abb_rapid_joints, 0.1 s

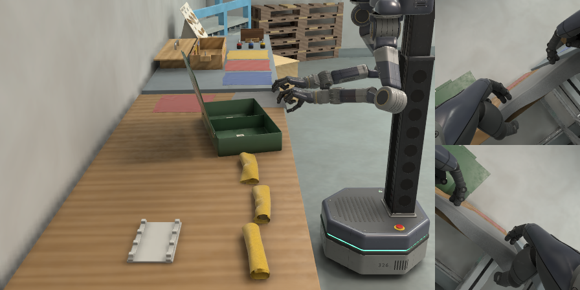R joints 14 -22 -23 101 -51 3 42, 475 -87 831, 72 14 -68, 67 13 73, 68, tips 15 5 124, 24 88 125, 6 88 125, -10 40 66, -21 39 59. L joints 84 36 -141 104 -73 -46 104, 465 92 836, 72 -14 -68, -67 13 -73, 45, tips 15 -17 124, 24 -76 125, 6 -77 125, -10 -40 66, -22 -39 59. Torso joints 565. Base. Camera 619 2245 1542, 7 -92 -38, -100 -6 -4
T_ROB_R: MoveAbsJ [14.4,-21.5,-23.1,101.5,-51.1,3.4,42.2], vmax, fine, tool0;
T_ROB_R: g_MoveTo 67.5;
T_ROB_R: Set_thumb [14.8,5.3,124.2];
T_ROB_R: Set_index [23.6,87.8,125.3];
T_ROB_R: Set_middle [6.3,87.9,125.1];
T_ROB_R: Set_ring [-9.5,40.5,65.5];
T_ROB_R: Set_little [-21.5,39.3,59.1];
T_ROB_L: MoveAbsJ [84.1,36.3,-140.9,104.1,-72.8,-45.7,104.1], vmax, fine, tool0;
T_ROB_L: g_MoveTo 44.7;
T_ROB_L: Set_thumb [14.8,-16.9,124.0];
T_ROB_L: Set_index [23.7,-76.3,125.4];
T_ROB_L: Set_middle [6.3,-76.9,125.3];
T_ROB_L: Set_ring [-9.7,-40.1,65.8];
T_ROB_L: Set_little [-21.6,-38.8,59.3];
Set_torso [565.1];
Set_base [0.0,0.0,0.0];

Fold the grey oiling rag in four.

T_ROB_R: MoveAbsJ [11.8,-19.3,-21.8,101.0,-50.6,1.6,43.2], vmax, fine, tool0;
T_ROB_R: g_MoveTo 67.9;
T_ROB_R: Set_thumb [14.9,5.1,124.2];
T_ROB_R: Set_index [23.6,88.0,125.3];
T_ROB_R: Set_middle [6.2,88.1,125.1];
T_ROB_R: Set_ring [-9.6,40.6,64.8];
T_ROB_R: Set_little [-21.2,39.7,58.7];
T_ROB_L: MoveAbsJ [83.0,35.6,-138.4,103.2,-71.9,-44.3,103.3], vmax, fine, tool0;
T_ROB_L: g_MoveTo 44.8;
T_ROB_L: Set_thumb [14.9,-16.6,124.1];
T_ROB_L: Set_index [23.7,-76.5,125.4];
T_ROB_L: Set_middle [6.3,-76.6,124.8];
T_ROB_L: Set_ring [-9.7,-40.2,65.7];
T_ROB_L: Set_little [-20.5,-38.8,59.4];
